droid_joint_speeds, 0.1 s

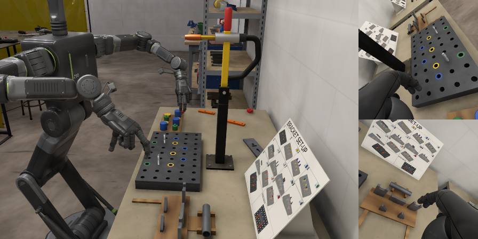R joints 106 79 -109 112 -111 56 -140, 461 -381 222, 0 0 -100, 100 0 0, 96, tips 15 -12 123, 24 105 124, 6 106 125, -10 40 66, -22 39 60. L joints 86 70 -104 100 112 -44 -45, 436 293 124, 0 1 -100, -47 88 0, 69, tips 15 -4 124, 24 -87 126, 6 -90 125, -10 -40 66, -22 -39 60. Torso joints 382. Base. Camera 834 -1127 670, -25 89 -39, 96 28 0

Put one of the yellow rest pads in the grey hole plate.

[0.00, 0.00, 0.00, 0.00, 0.00, 0.00, 0.00, 0.00, 0.000, 0.000, 0.000, 0.000, 0.000, 0.000, 0.000, 0.000, 0.000, 0.000, 0.000, 0.000, 0.000, 0.000, 0.000, -0.26, 0.09, 0.12, -0.16, 0.40, -0.41, -1.16, 0.41, 0.000, 0.018, -0.001, 0.000, -0.011, 0.000, 0.000, -0.033, 0.000, 0.000, 0.000, 0.000, 0.000, 0.000, 0.000, 0.000, 0.000, 0.000, 0.00]
